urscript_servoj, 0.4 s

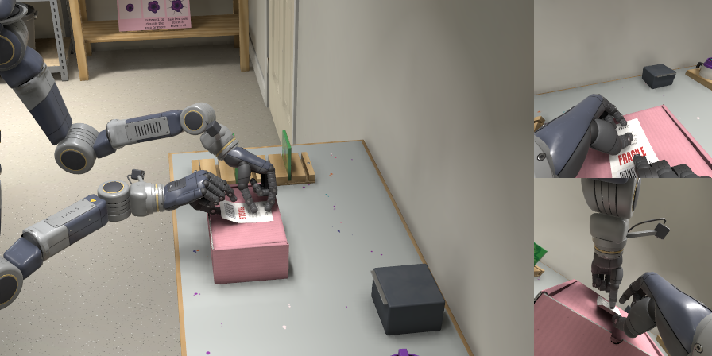R joints -76 4 34 87 -91 -42 89, 526 13 120, 79 0 -61, 61 0 79, 14, tips 16 25 124, 15 63 125, 7 44 68, -10 41 62, -22 40 56. L joints 2 28 -17 78 28 -57 23, 601 13 104, 4 -58 -82, -100 0 -5, 5, tips 16 -32 124, 15 -62 125, 7 -43 74, -10 -40 66, -22 -39 60. Torso joints 666. Base. Camera 426 -1377 1041, 11 84 -53, 99 -13 0
servoj([-1.3331, 0.0636, 0.5961, 1.5248, -1.5808, -0.7336, 1.5454]) # right
rq_move(218) # right
set_thumb([0.016, 0.025, 0.124]) # right
set_index([0.015, 0.063, 0.125]) # right
set_middle([0.007, 0.044, 0.068]) # right
set_ring([-0.010, 0.041, 0.062]) # right
set_little([-0.022, 0.040, 0.056]) # right
servoj([0.0366, 0.4901, -0.2930, 1.3650, 0.4848, -0.9980, 0.4006]) # left
rq_move(241) # left
set_thumb([0.016, -0.032, 0.124]) # left
set_index([0.015, -0.062, 0.125]) # left
set_middle([0.007, -0.043, 0.074]) # left
set_ring([-0.010, -0.040, 0.066]) # left
set_little([-0.022, -0.039, 0.060]) # left
set_torso([0.666])
set_base([0.000, 0.000, 0.0000])

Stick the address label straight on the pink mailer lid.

servoj([-1.3321, 0.0638, 0.5972, 1.5250, -1.5800, -0.7324, 1.5439]) # right
rq_move(212) # right
set_thumb([0.014, 0.023, 0.125]) # right
set_index([0.015, 0.064, 0.125]) # right
set_middle([0.007, 0.043, 0.073]) # right
set_ring([-0.010, 0.040, 0.065]) # right
set_little([-0.022, 0.040, 0.058]) # right
servoj([0.0363, 0.4876, -0.2940, 1.3595, 0.4839, -0.9965, 0.3973]) # left
rq_move(224) # left
set_thumb([0.011, -0.027, 0.125]) # left
set_index([0.014, -0.064, 0.126]) # left
set_little([-0.021, -0.039, 0.059]) # left
